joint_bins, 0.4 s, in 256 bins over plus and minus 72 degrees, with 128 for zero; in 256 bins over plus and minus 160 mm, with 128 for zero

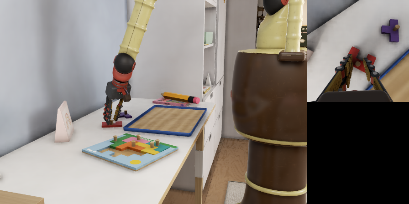R joints -29 61 9 89 102 -24 -47, 676 231 42, 40 -23 -89, -50 -86 0, 30. Torso joints 249. Camera -53 1347 400, 42 -88 -22, -91 -42 -1

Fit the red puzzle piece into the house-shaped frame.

128 128 128 128 129 128 128 14 128
